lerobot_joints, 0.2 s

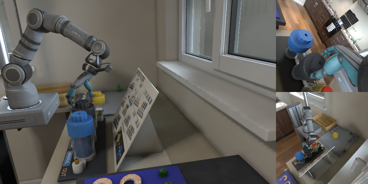R joints 0 27 -27 96 -17 83 132, 364 -220 187, 0 0 -100, -90 -44 0, 66, tips 13 0 105, 17 79 105, 4 79 105. Torso joints 562. Base. Camera 484 -1009 449, 12 95 -29, 99 -14 -5
{"j1.pos": 0.5, "j2.pos": 27.4, "j3.pos": -27.3, "j4.pos": 95.9, "j5.pos": -16.9, "j6.pos": 82.6, "j7.pos": 131.6, "grip.pos": 82, "thumb_x.pos": 12.7, "thumb_y.pos": 0.1, "thumb_z.pos": 104.6, "index_x.pos": 17.4, "index_y.pos": 79.2, "index_z.pos": 105.3, "middle_x.pos": 3.7, "middle_y.pos": 79.1, "middle_z.pos": 105.3, "t1.pos": 561.9, "forward.pos": 0.0, "left.pos": 0.0, "turn_left.pos": 0.0}

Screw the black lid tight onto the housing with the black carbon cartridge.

{"j1.pos": -4.0, "j2.pos": 14.9, "j3.pos": -25.7, "j4.pos": 112.0, "j5.pos": -33.4, "j6.pos": 64.7, "j7.pos": 115.6, "grip.pos": 82, "thumb_x.pos": 12.7, "thumb_y.pos": 0.3, "thumb_z.pos": 104.6, "index_x.pos": 17.4, "index_y.pos": 79.5, "index_z.pos": 105.3, "middle_x.pos": 3.7, "middle_y.pos": 78.9, "middle_z.pos": 105.3, "t1.pos": 561.9, "forward.pos": 0.0, "left.pos": 0.0, "turn_left.pos": 0.0}
